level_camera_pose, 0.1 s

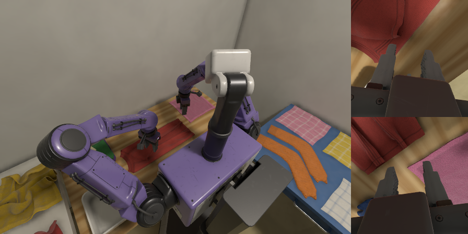R 57 742 749, 0 100 0, -21 0 98, 40. L -115 732 472, 0 100 0, 89 0 -46, 40. Base. Camera 865, 1 73 68, 100 -1 0
R514686437500600500479500598040 L471683368500600500589500454040 B500500500

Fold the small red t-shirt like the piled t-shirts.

B500500526
